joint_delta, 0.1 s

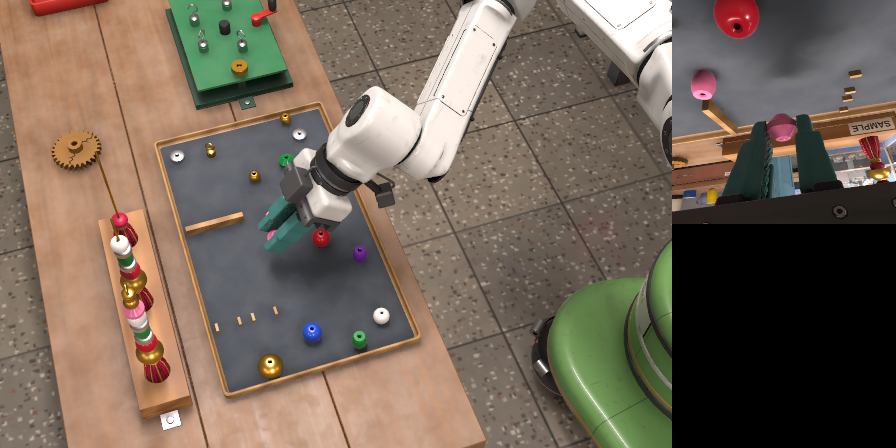R joints 100 88 -114 133 34 -50 64, 755 -275 73, 63 -11 -77, 17 99 -1, 23. Torso joints 388. Base. Camera 996 369 1095, -26 -50 -83, -89 46 0

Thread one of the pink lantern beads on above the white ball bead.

R458559552482583505508497 B500500500
